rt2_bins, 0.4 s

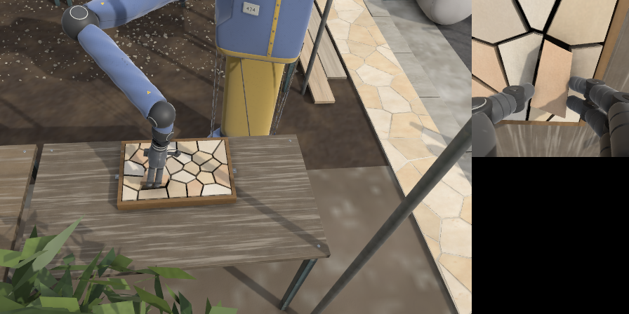R 745 -343 94, 8 -20 -98, 97 25 3, 45, tips 0 -33 176, 15 34 177, -15 34 178. Base. Camera 1590 -16 1369, -62 -1 -79, -12 99 9

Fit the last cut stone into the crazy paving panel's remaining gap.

0 128 128 121 128 128 128 205 128 128 128 128 128 128 128 128 128 128 128 128
